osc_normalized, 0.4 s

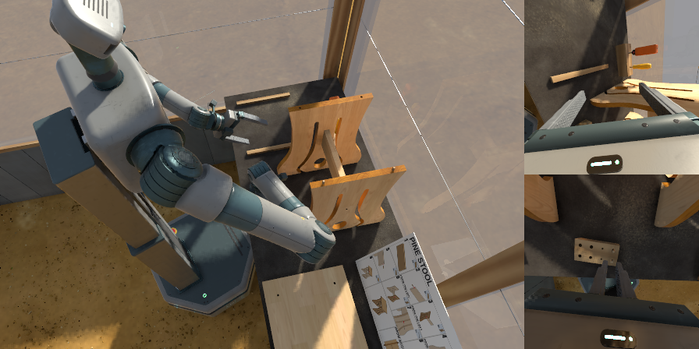R 333 -138 796, 0 0 -100, -45 -89 0, 19. L 450 112 913, 74 -27 -62, 58 -21 79, 128. Base. Camera 79 -661 2099, 22 43 -88, 85 -52 -5

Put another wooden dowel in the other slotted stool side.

[0.000, -0.003, -0.082, 0.000, 0.002, -0.014, 0.70, 0.000, 0.000, 0.000, 0.000, 0.000, 0.000, -1.00, 0.000, 0.000, 0.000]
